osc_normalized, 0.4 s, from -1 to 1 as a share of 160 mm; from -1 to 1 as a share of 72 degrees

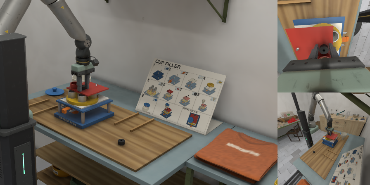R -27 -445 972, -1 0 -100, -4 100 0, 36. Base. Camera -1266 688 1590, 58 -73 -35, -77 -64 5

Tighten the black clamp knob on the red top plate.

[0.010, -0.023, -0.001, 0.002, 0.001, 0.577, 0.34, 0.000, 0.000, 0.000]
